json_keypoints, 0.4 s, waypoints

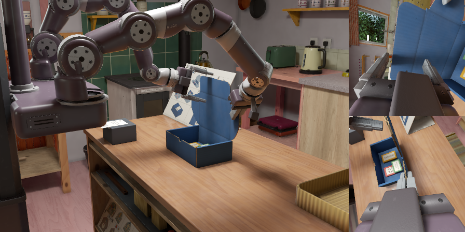R 600 -140 180, 14 67 -73, 98 -20 1, 7. L 592 31 251, 92 -28 -29, -30 0 -95, 94. Base. Camera -184 -1110 516, 47 84 -26, 87 -49 -1
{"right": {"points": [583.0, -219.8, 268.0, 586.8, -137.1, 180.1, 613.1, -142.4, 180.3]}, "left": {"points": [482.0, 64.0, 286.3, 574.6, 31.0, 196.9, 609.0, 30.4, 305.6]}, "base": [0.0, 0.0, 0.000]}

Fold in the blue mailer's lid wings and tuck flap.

{"right": {"points": [581.7, -219.8, 267.7, 589.8, -138.4, 179.3, 609.3, -142.5, 179.6]}, "left": {"points": [481.6, 62.7, 280.4, 574.5, 30.9, 191.0, 609.1, 30.5, 299.6]}, "base": [-0.1, -0.1, 0.000]}
